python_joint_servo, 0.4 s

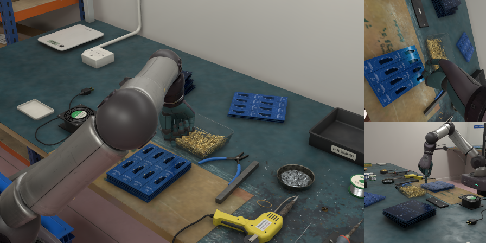R joints 55 45 81 97 -53 66 1, 511 -11 80, -27 -33 -91, 78 48 -40, 0, tips 33 78 94, 29 109 121, 5 40 64, -10 37 59, -22 38 54. Torso joints 470. Base. Camera -263 -746 821, 63 57 -53, 67 -74 -1
arm.servo_j([0.961, 0.777, 1.420, 1.699, -0.920, 1.146, 0.015])
arm.gripper.move(0.000)
arm.move_thumb(0.033, 0.078, 0.094)
arm.move_index(0.029, 0.109, 0.121)
arm.move_middle(0.005, 0.040, 0.064)
arm.move_ring(-0.010, 0.037, 0.059)
arm.move_little(-0.022, 0.038, 0.054)
torso.move(0.470)
base.move(0.000, 0.000, 0.000)

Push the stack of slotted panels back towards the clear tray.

arm.servo_j([0.805, 0.784, 1.270, 1.677, -0.977, 1.163, 0.258])
arm.move_thumb(0.033, 0.079, 0.095)
arm.move_index(0.029, 0.109, 0.122)
arm.move_middle(0.005, 0.041, 0.064)
